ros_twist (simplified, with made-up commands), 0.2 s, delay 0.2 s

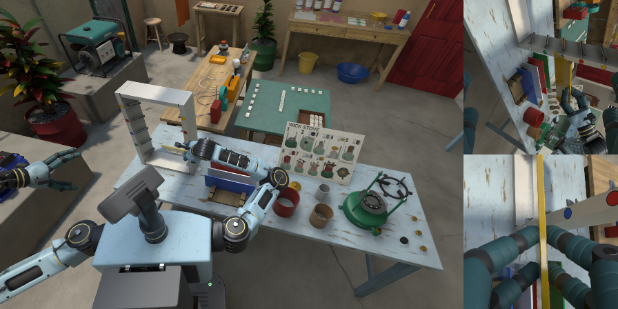R 465 -57 336, 61 35 -71, 79 -28 54, 0, tips 19 -6 131, 19 9 131, -19 8 131, -19 -7 131. L 290 333 438, 65 -52 -55, 48 -28 83, 112, tips 19 66 131, 19 -66 131, -19 -66 131, -19 66 131. Base. Camera -252 -185 1098, 68 -5 -73, -4 -100 3

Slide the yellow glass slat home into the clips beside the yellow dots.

right_twist: {linear: {x: 0.048, y: 0.194, z: 0.137}, angular: {x: -0.17, y: -0.50, z: 0.03}}
right_gripper: {position: 0.000}
right_thumb: {thumb_x: 0.000, thumb_y: 0.000, thumb_z: 0.000}
right_index: {index_x: 0.000, index_y: 0.000, index_z: 0.000}
right_middle: {middle_x: 0.000, middle_y: 0.000, middle_z: 0.000}
right_ring: {ring_x: 0.000, ring_y: 0.000, ring_z: 0.000}
left_twist: {linear: {x: 0.000, y: 0.002, z: -0.001}, angular: {x: 0.00, y: 0.00, z: 0.00}}
left_gripper: {position: 0.112}
left_thumb: {thumb_x: 0.000, thumb_y: 0.000, thumb_z: 0.000}
left_index: {index_x: 0.000, index_y: 0.000, index_z: 0.000}
left_middle: {middle_x: 0.000, middle_y: 0.000, middle_z: 0.000}
left_ring: {ring_x: 0.000, ring_y: 0.000, ring_z: 0.000}
cmd_vel: {linear: {x: 0.000, y: 0.000}, angular: {z: 0.00}}
